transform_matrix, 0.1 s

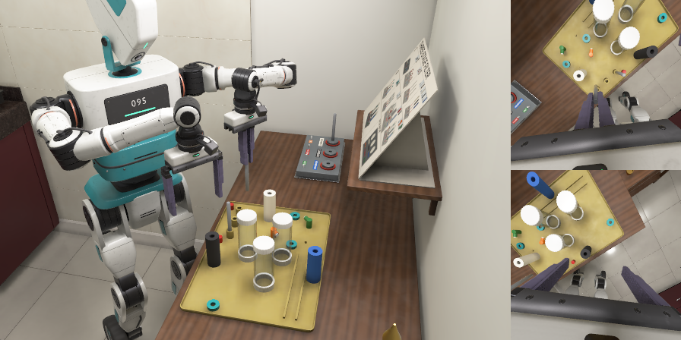R 508 -15 252, 0 0 -100, 0 -100 0, 128. L 391 226 240, 0 -1 -100, 11 -99 1, 11. Base. Camera 1443 -470 985, -70 48 -53, 58 82 -1
right matrix: 1.000 -0.001 0.001 0.508 -0.001 -1.000 0.001 -0.015 0.001 -0.001 -1.000 0.252; gripper: 0.128
left matrix: 0.994 0.112 0.004 0.391 0.112 -0.994 -0.006 0.226 0.003 0.007 -1.000 0.240; gripper: 0.011
base: 0.000 0.000 0.000

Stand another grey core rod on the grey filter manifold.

right matrix: 1.000 -0.001 0.000 0.508 -0.001 -1.000 0.000 -0.015 0.000 0.000 -1.000 0.252
left matrix: 0.994 0.113 0.002 0.389 0.113 -0.994 -0.001 0.278 0.001 0.001 -1.000 0.251; gripper: 0.000
